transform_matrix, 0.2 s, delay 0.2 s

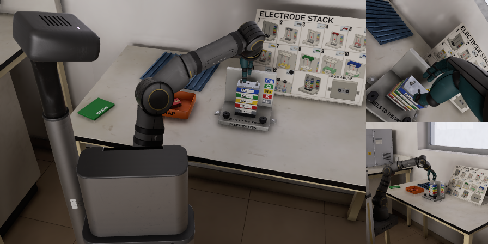R 389 -317 171, 0 0 -100, 96 -29 0, 38, tips 13 15 104, 18 65 105, 4 66 105. Base. Camera -731 -79 843, 79 -2 -61, -4 -100 -1
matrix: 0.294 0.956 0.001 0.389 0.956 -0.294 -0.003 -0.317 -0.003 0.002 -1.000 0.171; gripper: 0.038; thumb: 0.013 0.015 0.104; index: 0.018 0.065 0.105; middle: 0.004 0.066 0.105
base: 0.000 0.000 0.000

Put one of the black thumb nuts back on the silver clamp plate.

matrix: 0.295 0.956 -0.003 0.375 0.956 -0.295 0.002 -0.265 0.001 -0.003 -1.000 0.160; thumb: 0.012 0.015 0.104; middle: 0.004 0.065 0.105
